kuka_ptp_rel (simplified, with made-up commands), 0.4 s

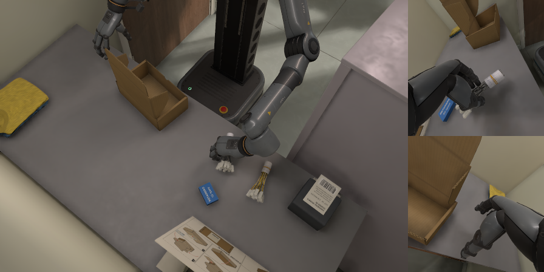R joints 8 34 -28 129 9 -88 54, 505 -168 142, 1 9 -100, 99 -16 0, 96, tips 17 -13 122, 29 103 124, 6 107 125, -18 107 121. L joints 26 47 -9 70 84 -83 -68, 577 387 53, -5 -3 -100, -39 92 -1, 28, tips 17 -20 123, 25 -63 124, 6 -67 124, -15 -70 121. Torso joints 651. Base. Camera 1022 601 1146, -37 -26 -89, -59 81 1

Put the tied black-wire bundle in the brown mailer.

R: PTP_REL {A1 0.06, A2 -0.02, A3 0.00, A4 -0.11, A5 0.04, A6 0.03, A7 -0.02}
L: PTP_REL {A1 -13.79, A2 2.44, A3 5.77, A4 26.89, A5 -4.61, A6 6.94, A7 25.08}
L: GRIP(13.5)
L: SET_thumb({thumb_x 1.1, thumb_y -8.4, thumb_z -3.2})
L: SET_index({index_x 0.0, index_y 4.5, index_z -2.3})
L: SET_middle({middle_x 0.0, middle_y 2.5, middle_z -0.9})
